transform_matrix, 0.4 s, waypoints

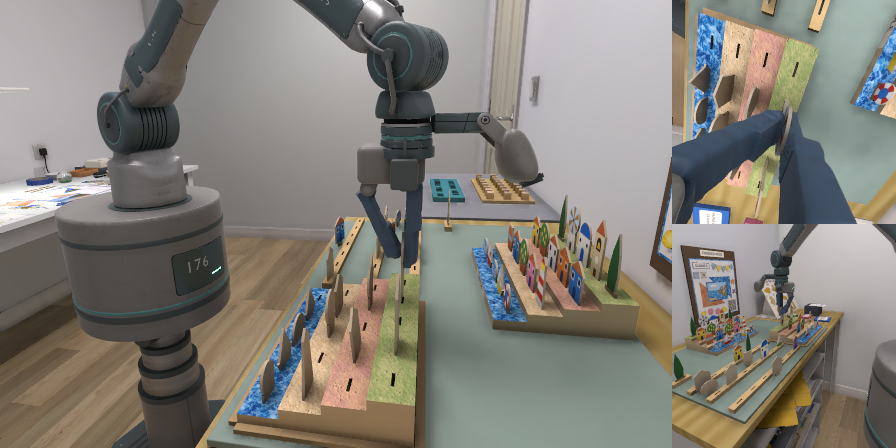R 656 -108 128, 0 0 -100, 96 27 0, 2. Base. Camera 822 -616 335, -45 85 -29, 89 46 -3
matrix: -0.270 0.963 0.000 0.656 0.963 0.270 -0.001 -0.108 -0.001 0.000 -1.000 0.128; gripper: 0.002
base: 0.000 0.000 0.000

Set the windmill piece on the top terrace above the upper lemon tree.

matrix: -0.270 0.963 0.000 0.656 0.963 0.270 -0.002 -0.107 -0.002 -0.001 -1.000 0.115; gripper: 0.000
